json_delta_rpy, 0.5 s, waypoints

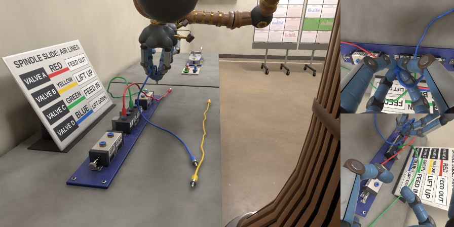R 598 -271 225, 16 83 -54, 98 -5 21, 27, tips 0 -23 163, 145 0 159, 0 23 163, -146 0 157. L 561 -69 185, 9 -11 -99, -71 69 -14, 7, tips 0 14 178, 13 -2 178, -3 -13 178, -14 1 178. Base. Camera 359 855 414, 15 -91 -38, -99 -16 0

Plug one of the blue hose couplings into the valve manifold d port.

{"right": {"position": {"x": -0.3, "y": 0.4, "z": -0.1}, "rotation": {"roll": -0.1, "pitch": -0.1, "yaw": -0.2}, "thumb": {"thumb_x": 0.0, "thumb_y": 0.0, "thumb_z": 0.1}, "index": {"index_x": 2.1, "index_y": 0.0, "index_z": -2.0}, "middle": {"middle_x": 0.0, "middle_y": 0.5, "middle_z": 0.3}, "ring": {"ring_x": -0.6, "ring_y": 0.0, "ring_z": -0.1}}, "left": {"position": {"x": 64.1, "y": 12.7, "z": -18.7}, "rotation": {"roll": 6.4, "pitch": 0.5, "yaw": -0.7}, "grip": 0.00, "thumb": {"thumb_x": 0.0, "thumb_y": -28.5, "thumb_z": -21.5}, "index": {"index_x": -41.2, "index_y": 1.9, "index_z": -34.6}, "middle": {"middle_x": 2.9, "middle_y": 40.1, "middle_z": -33.6}, "ring": {"ring_x": 42.1, "ring_y": -1.0, "ring_z": -34.6}}, "base": {"forward": 0.1, "left": -0.1, "turn_left": 0.0}}
